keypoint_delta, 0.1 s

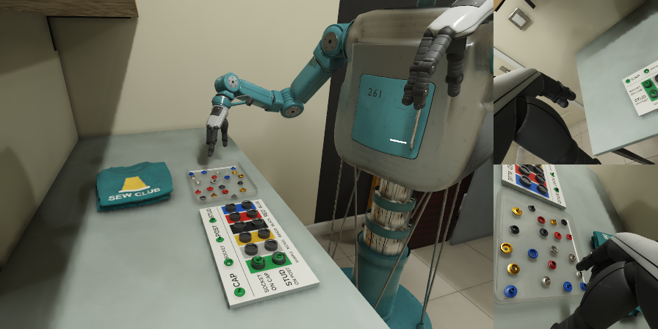R -96 355 932, -2 100 -4, -39 -4 -92, 64, tips 15 -8 124, 15 99 126, 6 44 75. L 272 80 435, 0 100 0, 83 0 56, 96, tips 15 12 123, 21 -106 124, 4 -106 125. Base. Camera 429, 0 41 91, 100 0 0

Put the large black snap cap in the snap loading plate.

R492502488495500484505501516t500513497i500491499m500499501 L500500500 B500500500
